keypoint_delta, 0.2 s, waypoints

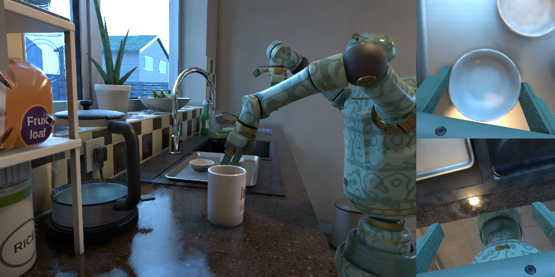R 269 48 1132, 0 100 0, 21 0 98, 110. L 68 229 855, -34 93 16, 45 1 89, 83. Camera 267, 0 16 99, 100 -3 0

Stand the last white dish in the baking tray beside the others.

R500500500 L499502500496500491505500509
